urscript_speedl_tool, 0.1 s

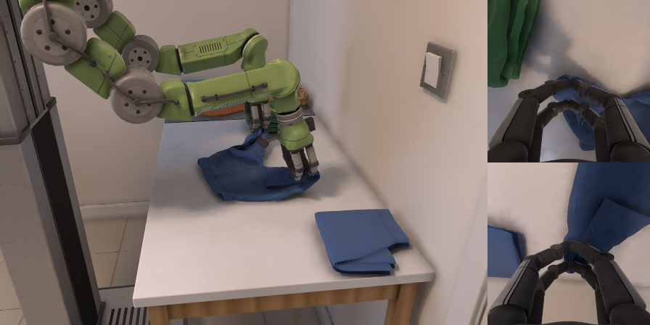R 140 483 895, 25 96 9, -32 0 95, 0, tips 19 -4 147, 18 5 147, -18 9 145, -18 -7 145. L 39 481 1196, 8 100 3, 32 0 -95, 0, tips 19 8 144, 18 -6 142, -18 -5 142, -18 5 142. Base. Camera 1336, -1 45 89, 100 1 0

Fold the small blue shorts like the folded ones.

speedl(in_tool([-0.052, -0.007, 0.080, 0.01, -0.08, 0.01]), a=5) # right
rq_move(255) # right
set_thumb([0.000, 0.000, 0.000]) # right
set_index([0.000, 0.000, 0.000]) # right
set_middle([0.000, 0.000, 0.000]) # right
set_ring([0.000, 0.000, 0.000]) # right
speedl(in_tool([0.076, 0.000, 0.055, 0.00, 0.00, 0.00]), a=5) # left
rq_move(255) # left
set_thumb([0.000, 0.000, 0.000]) # left
set_index([0.000, 0.000, 0.000]) # left
set_middle([0.000, 0.000, 0.000]) # left
set_ring([0.000, 0.000, 0.000]) # left
set_base([0.000, 0.000, 0.00])
